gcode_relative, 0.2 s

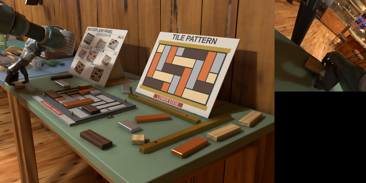R 373 99 852, -3 1 -100, -91 42 3, 19, tips 17 23 106, 17 69 107, 6 44 69, -10 40 62, -21 40 56. Base. Camera -559 -1092 1232, 84 46 -29, 47 -88 -2

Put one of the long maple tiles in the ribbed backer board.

G91 G1 X-0.1 Y-0.2 Z0.9 A0.0 B0.0 C0.0 S3.8
M100 (middle) 0.0 0.1 -1.9
M100 (ring) 0.0 0.0 -1.4
M100 (little) -0.6 -0.1 -1.2
